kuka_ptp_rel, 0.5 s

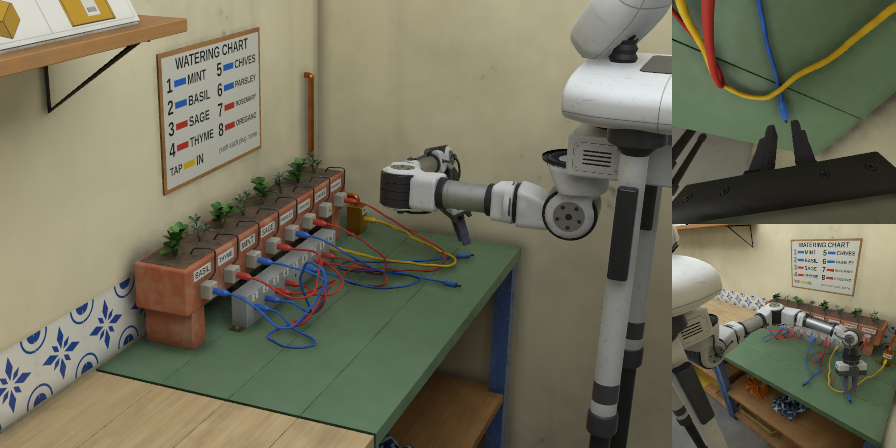R joints -6 90 95 95 -106 -74 54, 581 -403 56, -27 -20 -94, 63 -77 -2, 21. Torso joints 602. Base. Camera -127 1947 928, 39 -86 -33, -91 -41 1

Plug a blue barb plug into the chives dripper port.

PTP_REL {A1 0.78, A2 -4.00, A3 1.43, A4 -2.81, A5 1.86, A6 0.65, A7 5.45}
